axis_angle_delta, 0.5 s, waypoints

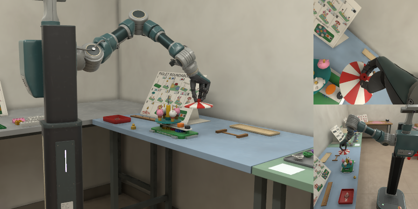R -27 -663 179, 0 -1 -100, 26 -96 1, 17, tips 15 30 125, 25 62 126, 6 62 125, -10 43 56, -22 42 51. Base. Camera -1556 307 424, 89 -44 -15, -44 -90 0

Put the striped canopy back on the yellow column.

position: 10.8 1.4 5.7; rotation: -0.01 0.01 1.00 12.2; gripper: 0.2; thumb: 0.3 1.8 -0.5; index: -0.2 -1.0 -0.3; middle: 0.0 -0.7 -0.3; ring: 0.0 0.0 0.0; little: 0.1 -0.1 0.0
base: 0.0 0.0 0.0
